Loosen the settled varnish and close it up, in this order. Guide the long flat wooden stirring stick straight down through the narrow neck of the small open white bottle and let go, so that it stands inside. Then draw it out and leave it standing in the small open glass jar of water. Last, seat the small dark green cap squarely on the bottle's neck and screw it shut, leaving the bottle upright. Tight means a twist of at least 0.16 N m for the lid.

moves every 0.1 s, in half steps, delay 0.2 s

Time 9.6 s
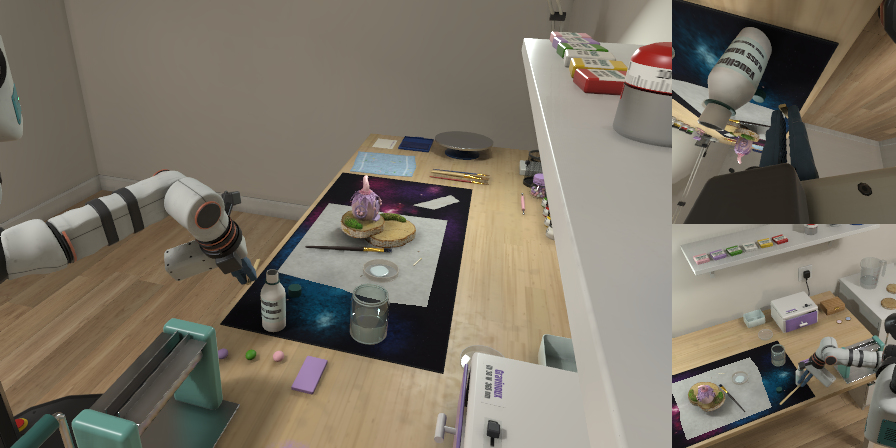C527 R464625443527586544409537483007e390581385

R511480500478480478500
R511476500478480478500
R513472502478482478500
R515470501478482478500
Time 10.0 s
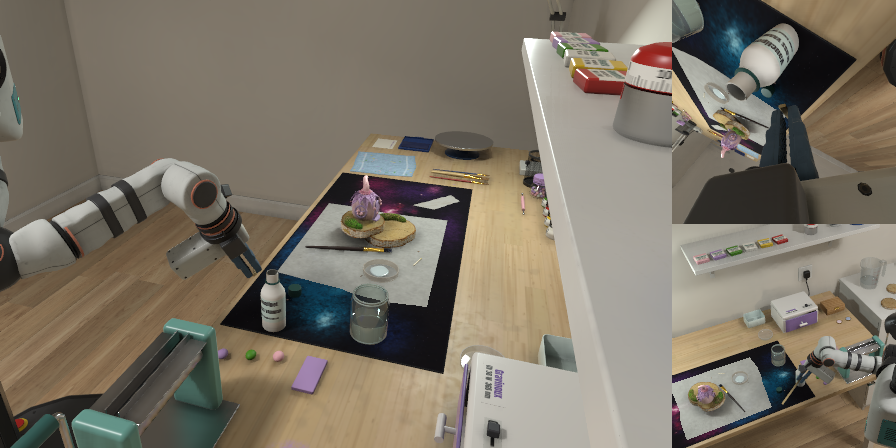C527 R466620443535587535420547462007e390586390

R517464500478482478500
R519458500478482478500
R522452501478482478500
R522446501478482478500
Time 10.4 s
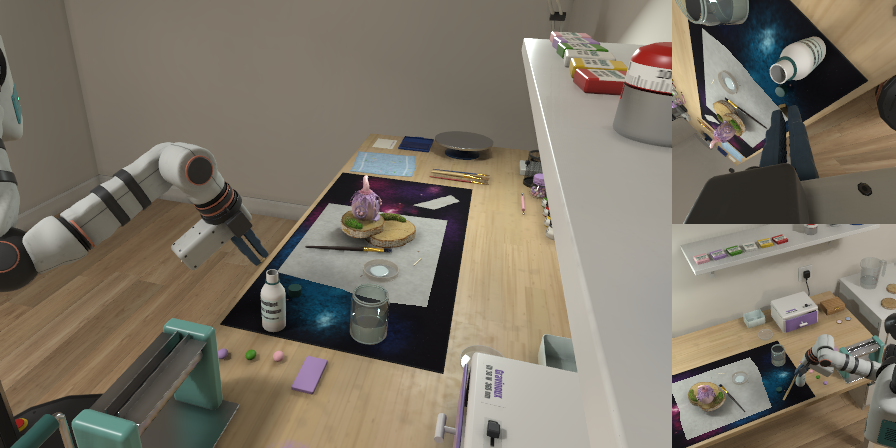C527 R470612443544586526435551443007e391589397

R521442499476482479500
R520440497475484477500
R518440496475484477500
R515440495476484479500
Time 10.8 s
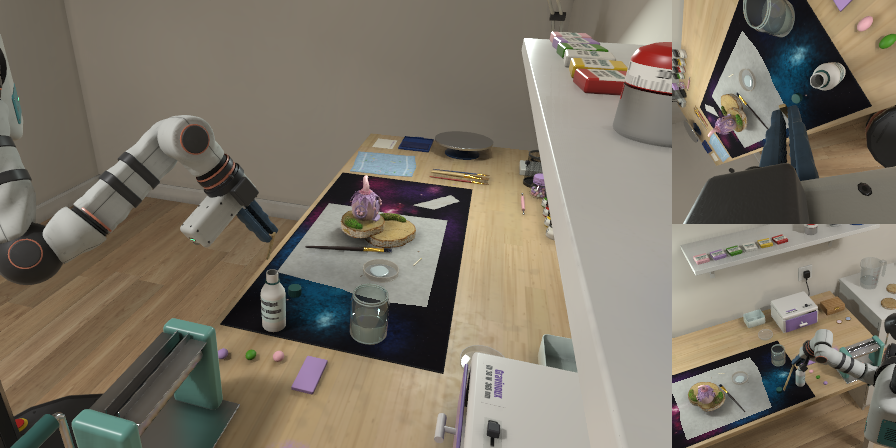C527 R475598442557581517455547424007e395591405

R511442494476484479500
R506448492474486480500
R500458489473486482500
R498464488471486483500
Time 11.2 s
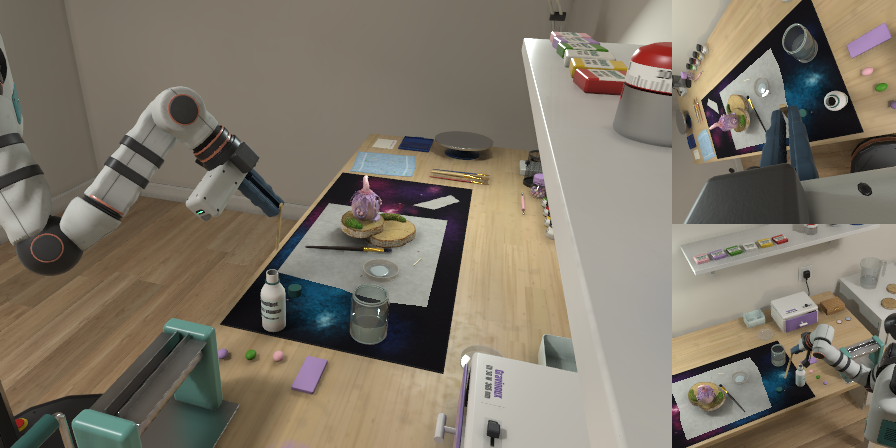C527 R477587440566575510470538413007e398592412

R493472486469486485500
R490480484468486488500
R488488483469486490500
R486492484470488492500
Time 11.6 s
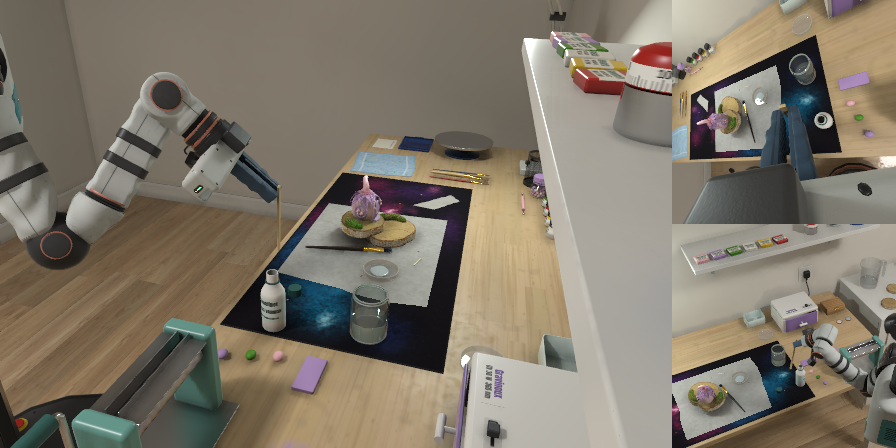C527 R476581437573569502484519403007e396594417

R487494488475490494500
R491498493482494496500
R494500496
hold
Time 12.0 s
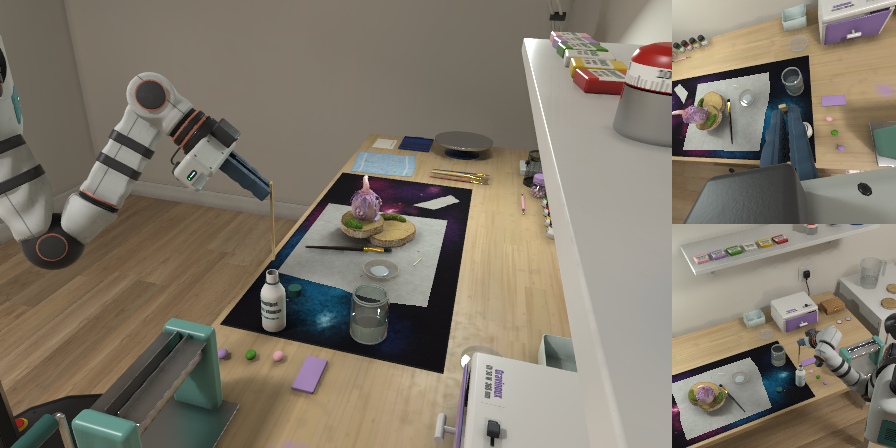C527 R474580433576565495492501400007e393595420

R498498501500500500500
hold
hold
hold
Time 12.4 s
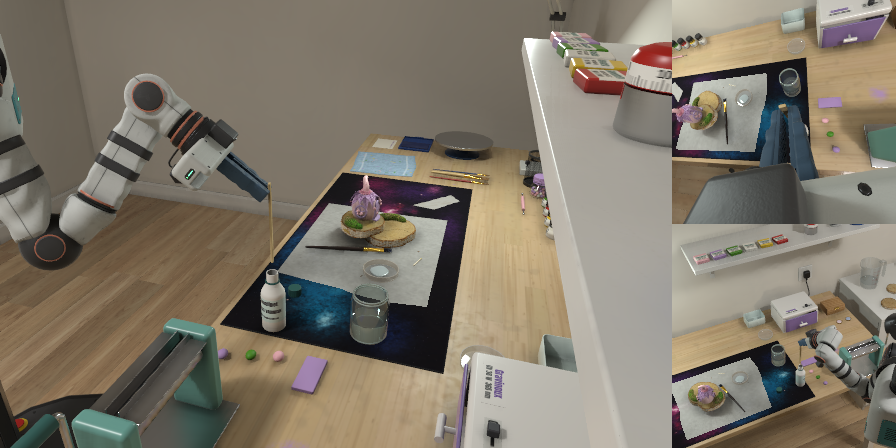C527 R474580433576565494492500400007e392595419

R499500503
hold
R497508503497500499500
R497514503
R497518503
R496522501
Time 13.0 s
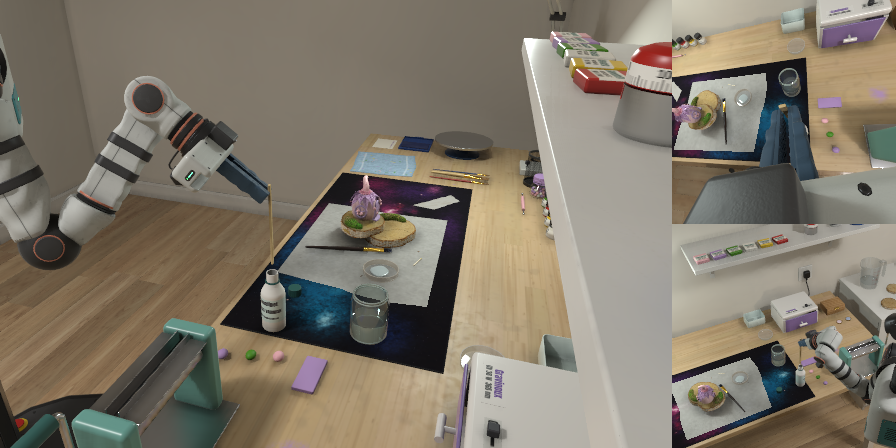C527 R474582433577564494492499400007e390596420

R498528501
R499534503
R499546503
R499558503
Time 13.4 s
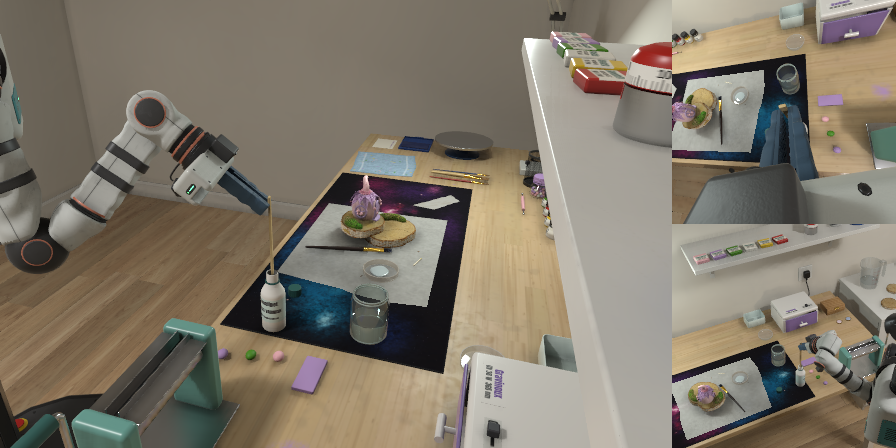C527 R474588433576564493492499400007e386597419

R498564501
R496564501
R497562503
R499554503
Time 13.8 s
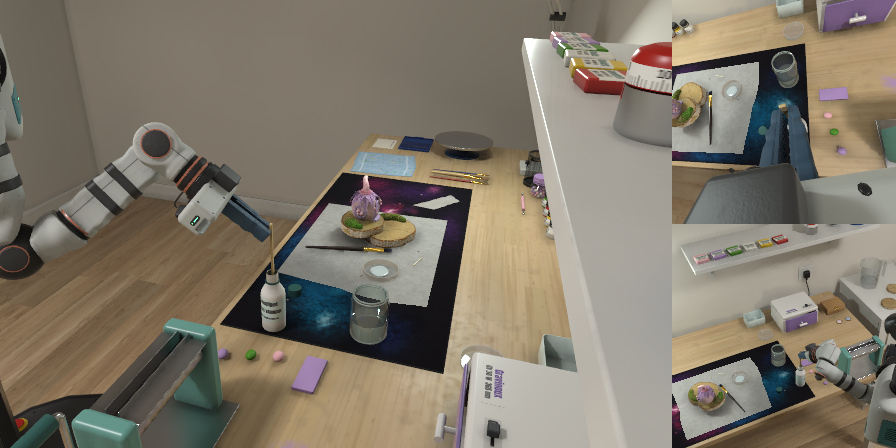C527 R474601433576564493492499400007e377598416

R499540503
R498526501
R498512501
R498504501
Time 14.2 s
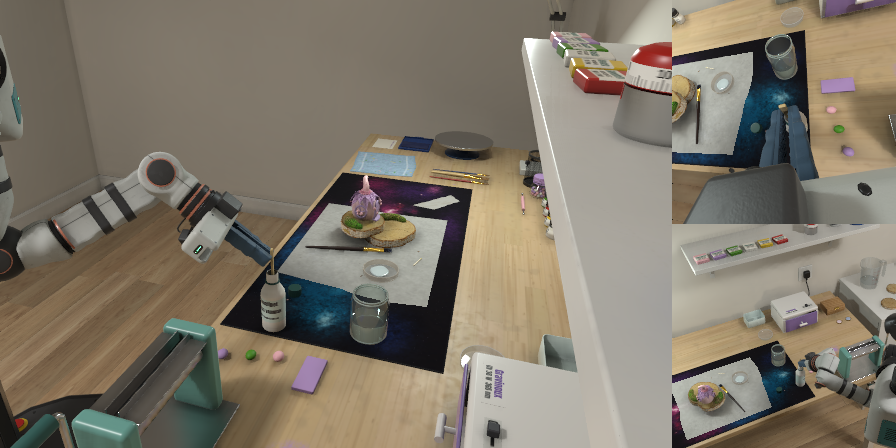C527 R474611433577564493492499400007e373599416

hold
hold
hold
R499500503500498500523
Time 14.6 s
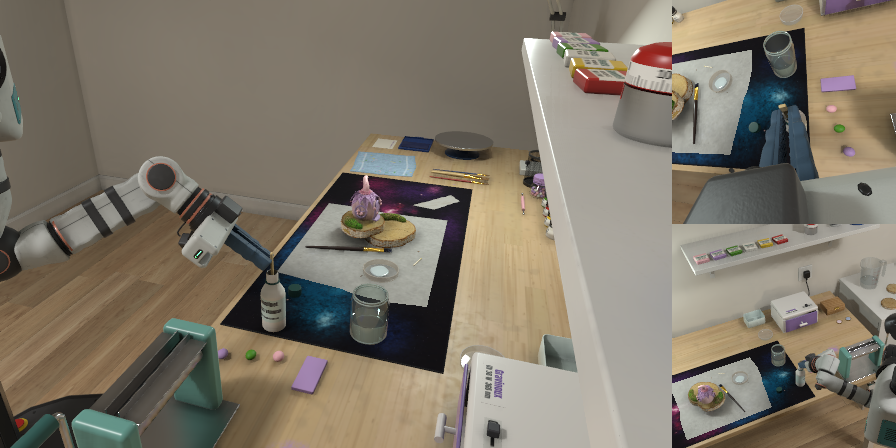C527 R473611433576564493492499400007e372599415

hold
hold
hold
hold
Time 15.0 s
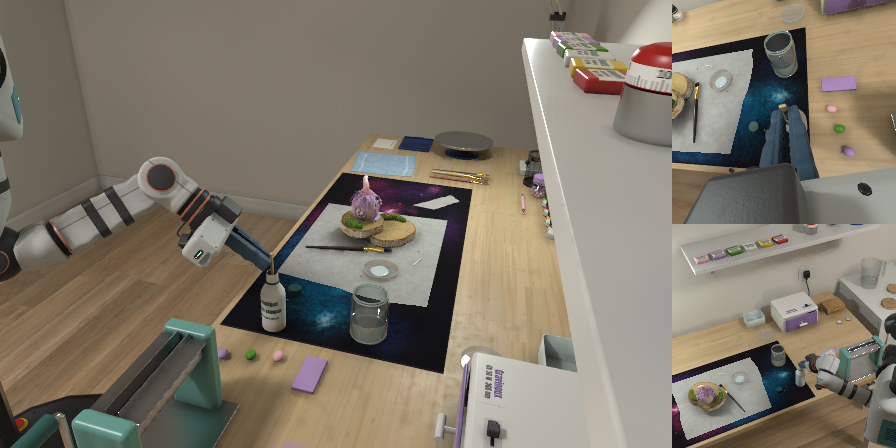C527 R473611433576564494493499400029e372599415

hold
R498496507500500500509
R496494514
R495488517
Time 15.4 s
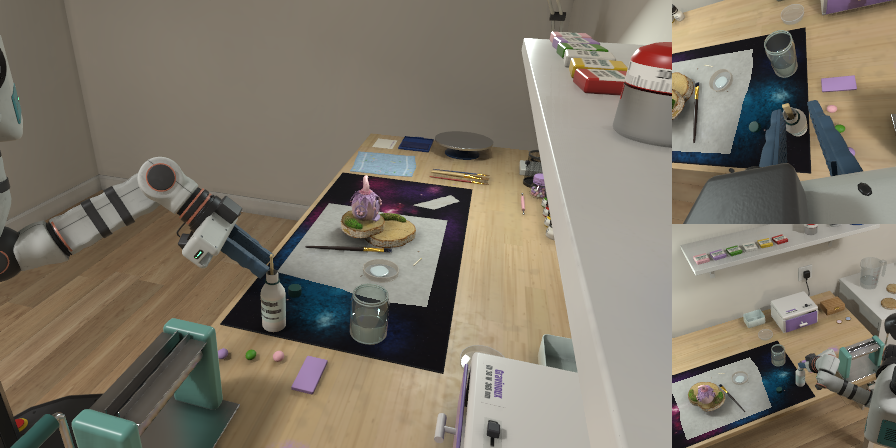C527 R473611434576564494493500400039e372599416

R493480515
R491476512
R490478508
R494484506
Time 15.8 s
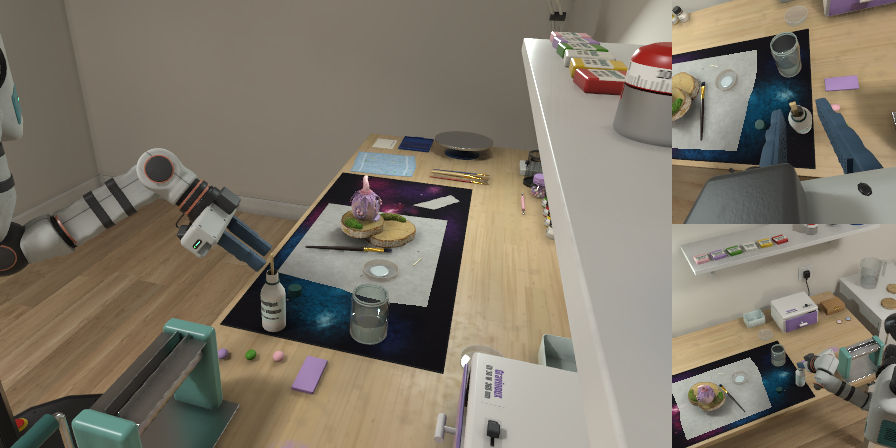C527 R472607437576564494493499400039e372599421

R498492505
R499496503
hold
hold
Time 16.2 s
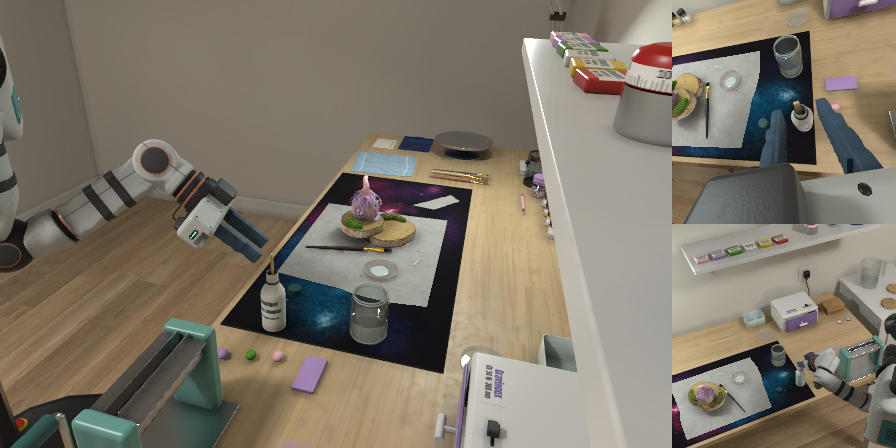C527 R471605437576564494493500400039e372599423

hold
R511510496500502500493
R524522489500502500480
R523524486500500500500
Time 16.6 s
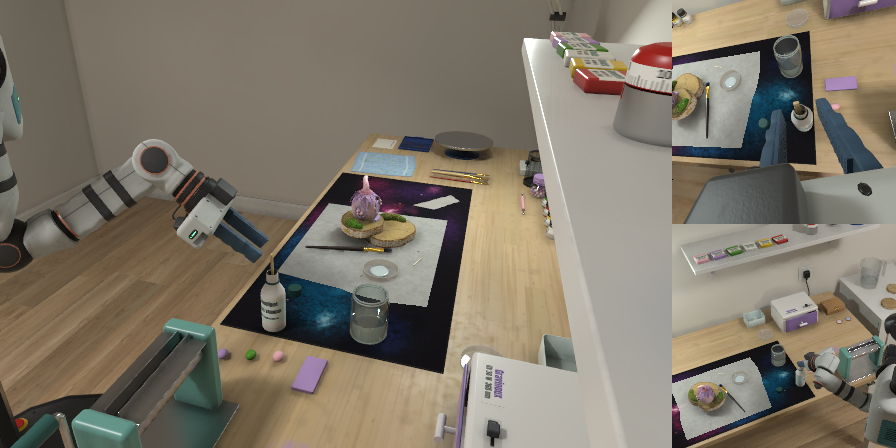C527 R472606437576564494492499400039e373599422

R514518485
R504508492
R500502500
hold
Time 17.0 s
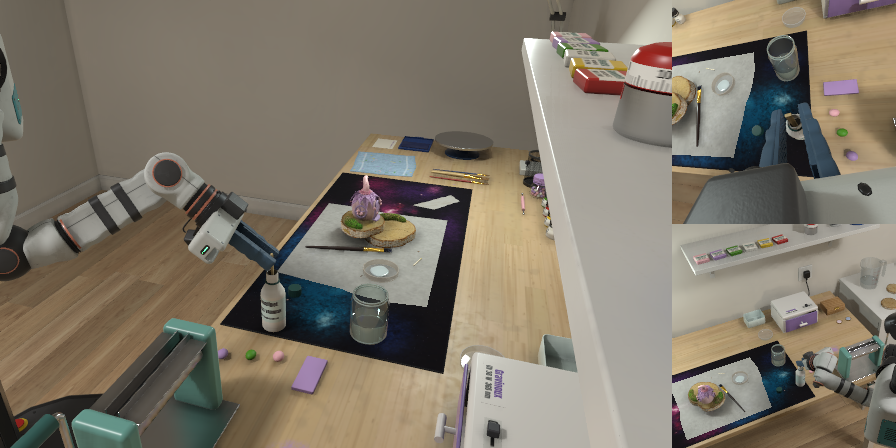C527 R476610434576564494492500400019e375599416

R501500502500500500481
hold
R498498501
R498498501
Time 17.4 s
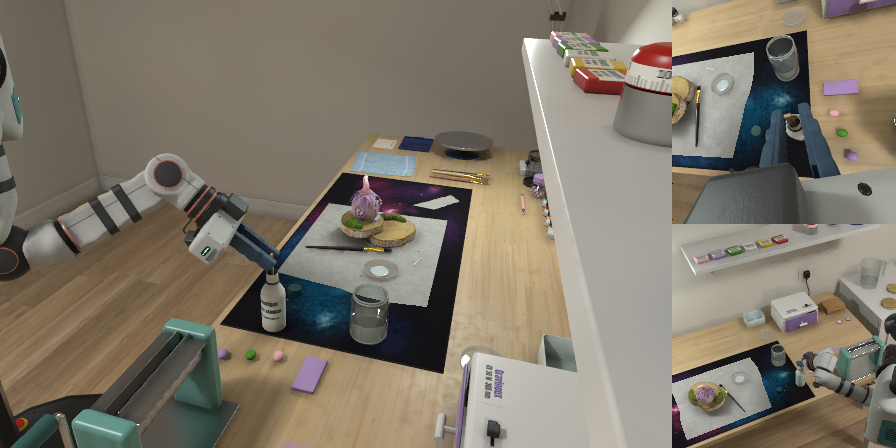C527 R476610434576564494492500400010e375598416

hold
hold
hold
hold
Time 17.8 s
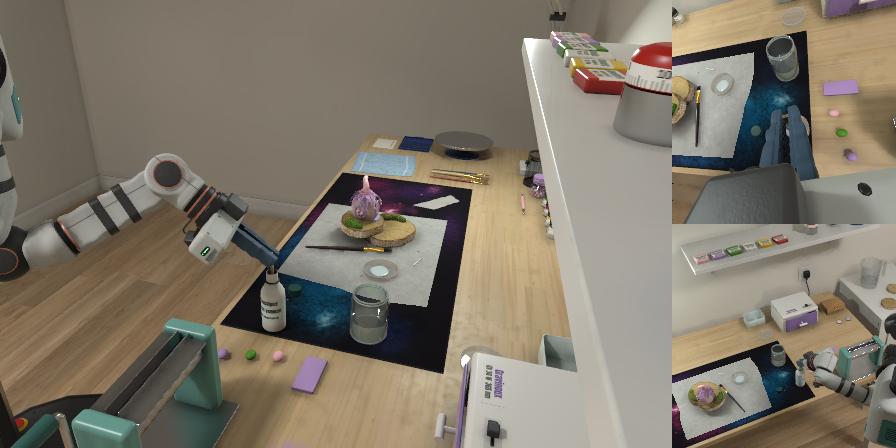C527 R476610434576564494492500400007e375598415

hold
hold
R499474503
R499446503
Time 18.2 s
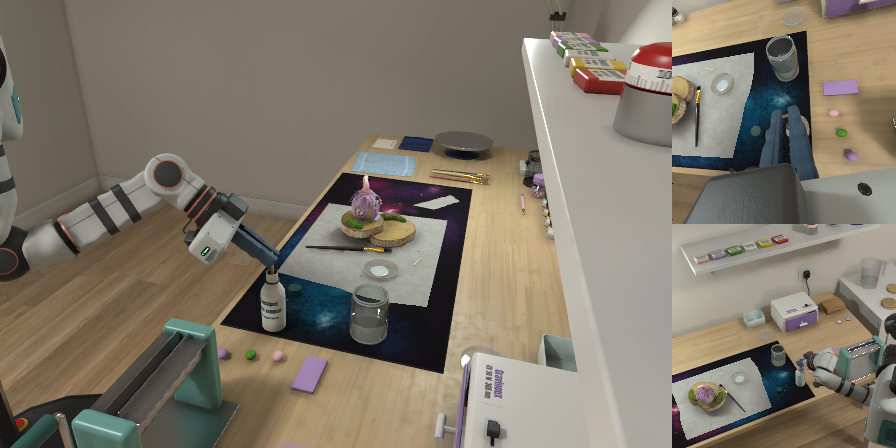C527 R476610434576564494492500400007e375598415

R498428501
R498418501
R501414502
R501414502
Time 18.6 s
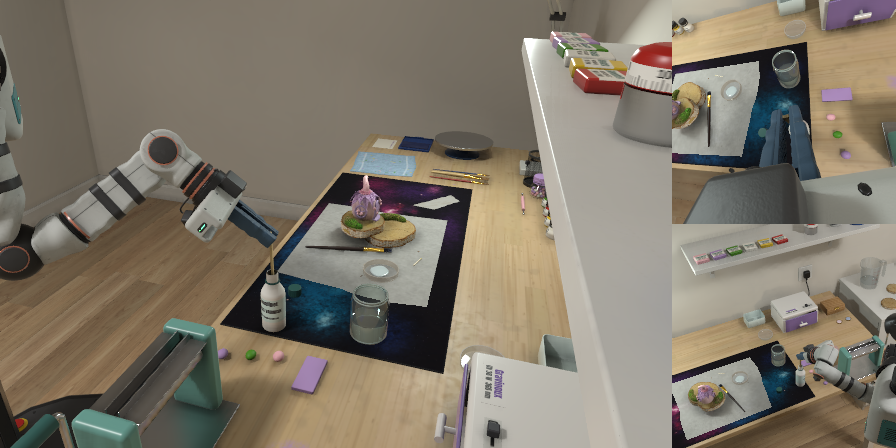C527 R476596434577564494492500400008e382598416

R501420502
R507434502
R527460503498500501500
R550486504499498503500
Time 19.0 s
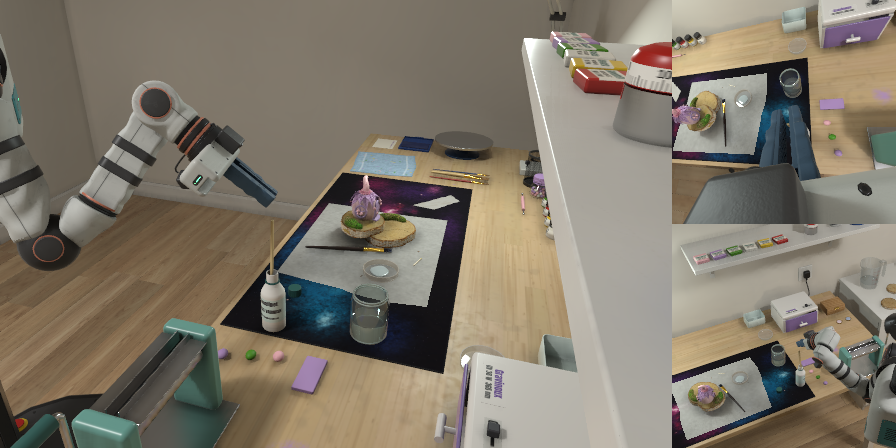C527 R477578434576564494493499400000e395594420

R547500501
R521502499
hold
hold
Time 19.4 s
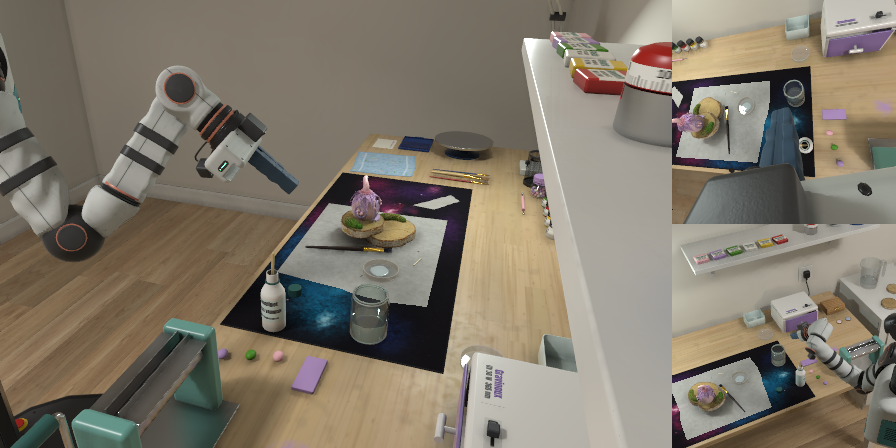C527 R485578434575566494494499400000e402591419

hold
R485520505500500500510
R467542509500500500527
R448558514
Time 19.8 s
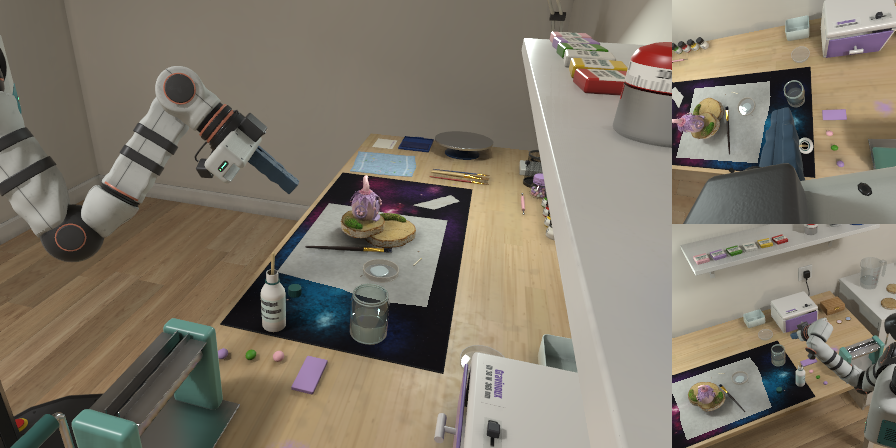C527 R484579434575565494493499400000e400592419

R438572516501502497524
R443576514
R457572511
R479560507
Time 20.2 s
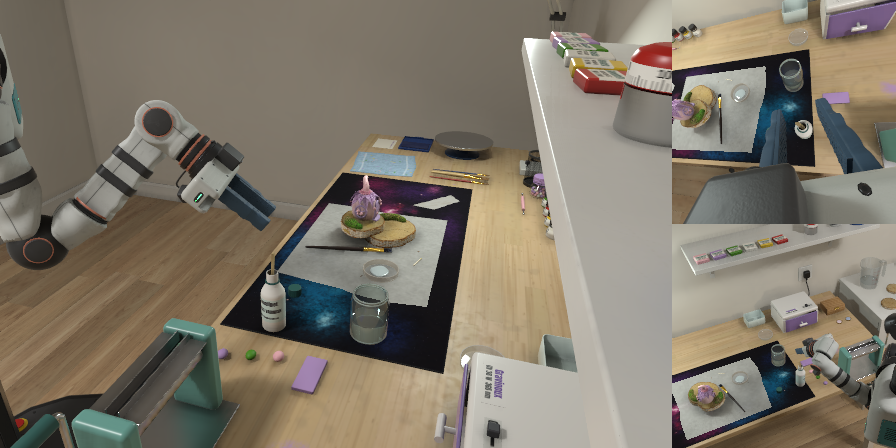C527 R472594437576564494492500400040e379599425

R497548503
R503528501
R501510502
hold
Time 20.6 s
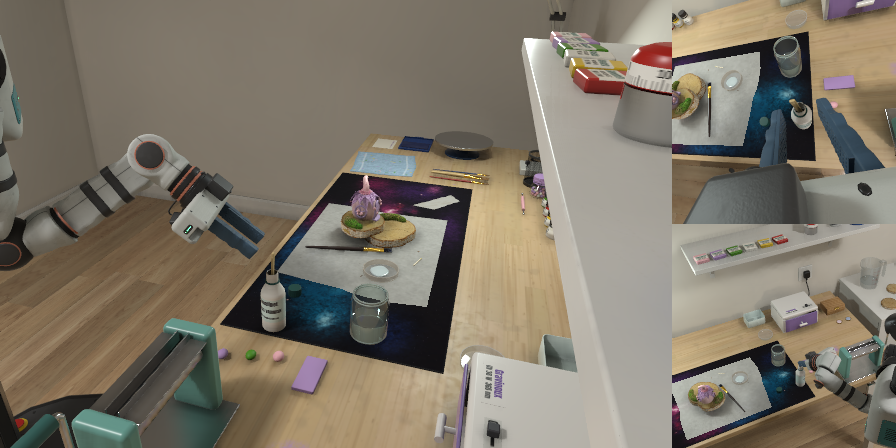C527 R470604437576564494492500400040e371599424

hold
hold
hold
R513508500499500498496
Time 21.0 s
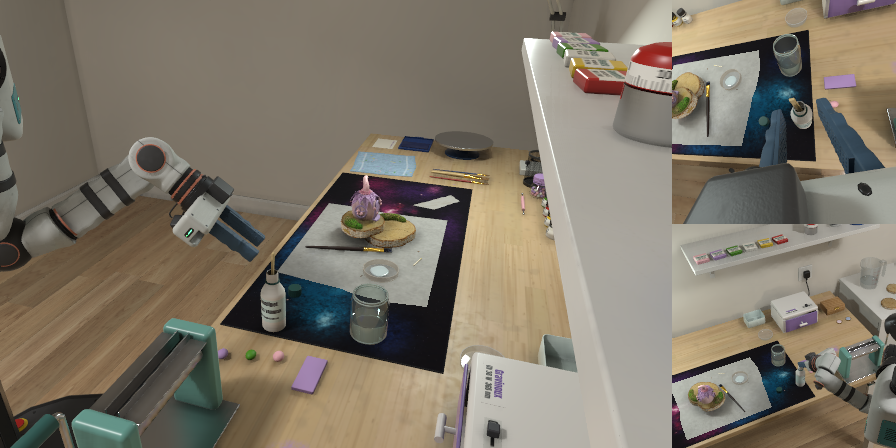C527 R470605437576565494492500400040e371599424

R525518498499500498489
R527520493
R524520489500500500495
R515514488
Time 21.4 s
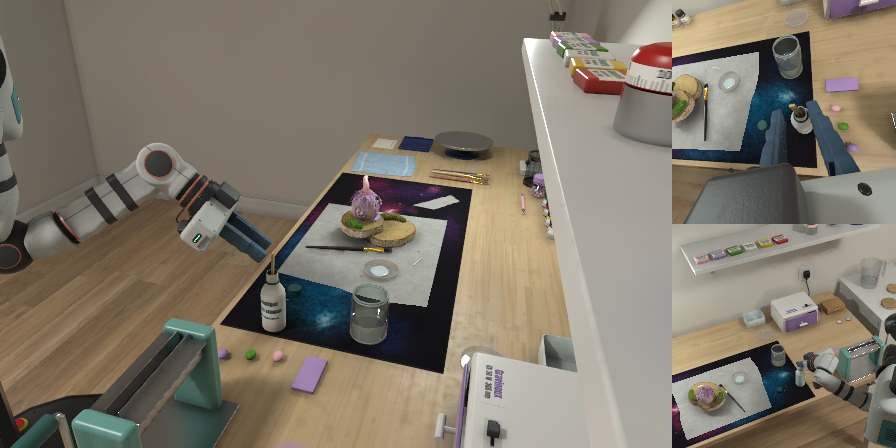C527 R475608436577564494492500400025e374599420

R504508488
R499504492
hold
R500500500
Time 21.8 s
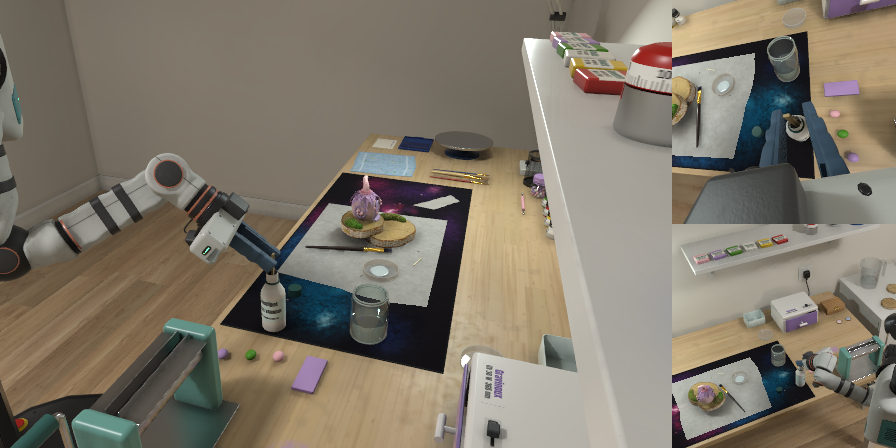C527 R476610434577564494493500400024e375598415

R501500502500500500476
hold
hold
hold
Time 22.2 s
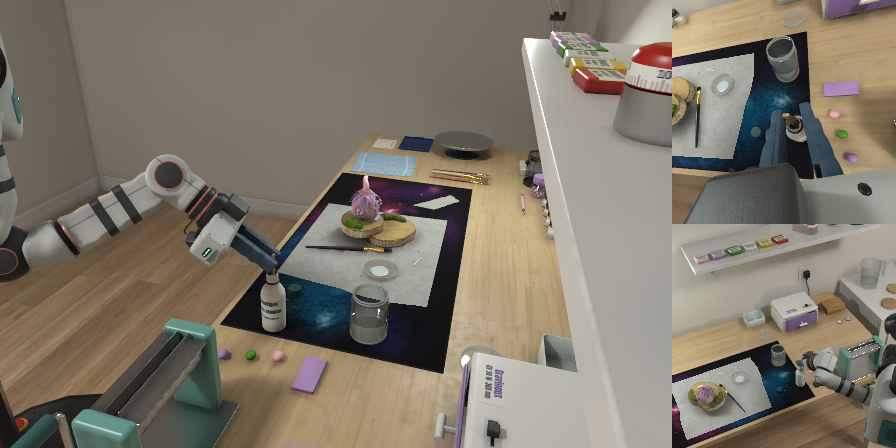C527 R477610434577564494493500400007e376598415

hold
hold
hold
hold
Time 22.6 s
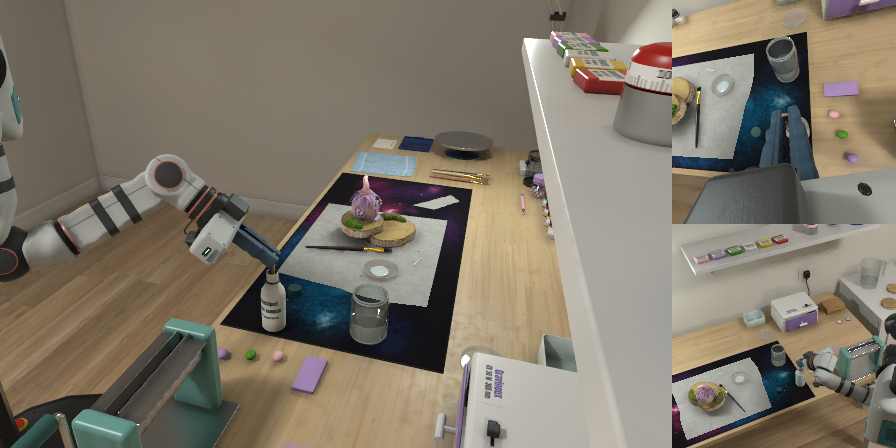C527 R477610434577564494493500400007e376598415

R498474501
R498448501
R501428502
R501418502
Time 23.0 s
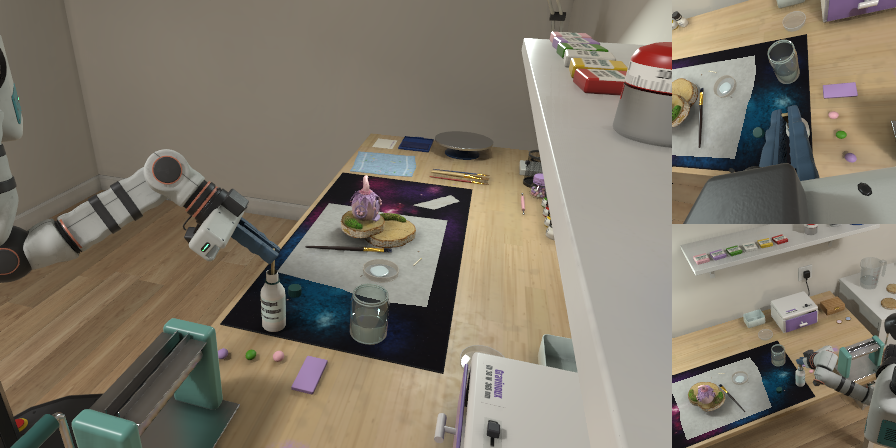C527 R476605433577564494493500400007e378598415

R501412502
R499414503
R501420502
R505430502
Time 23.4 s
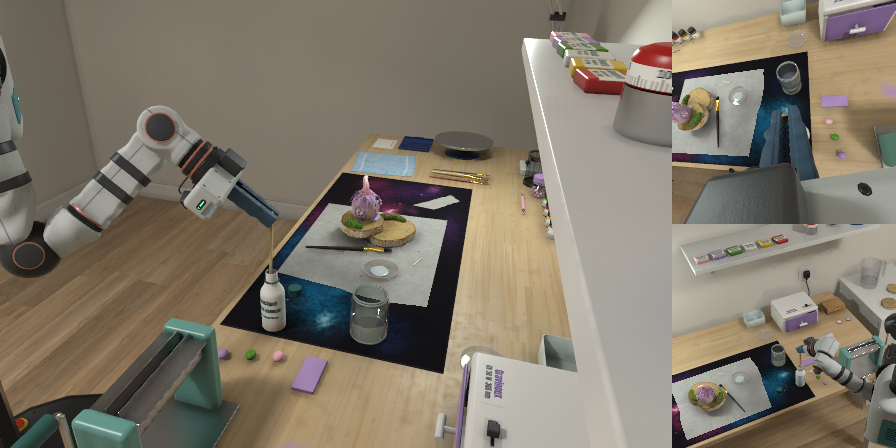C527 R476586433577564494493500400007e389596417

R524456502
R545484501498498501500
R571504498498496501500
R590512496498496501500
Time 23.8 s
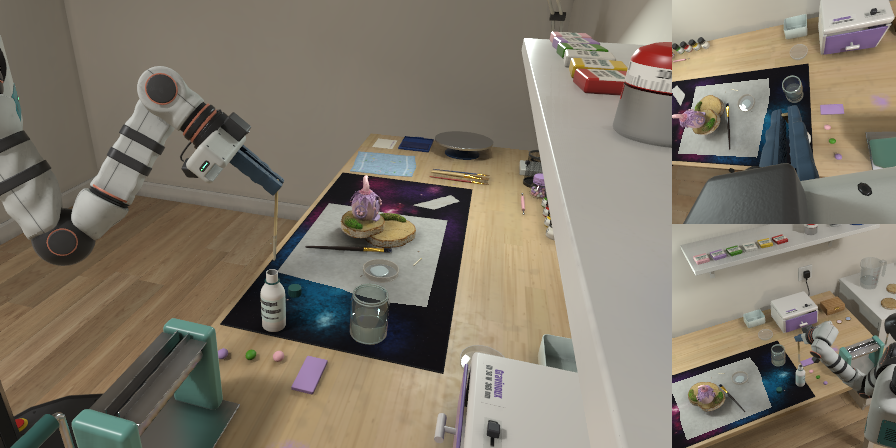C527 R482577434576564494493499400007e400592418

R597516493500496500500
R599516493500494500500
R598514489500494500500
R593514486502494499500
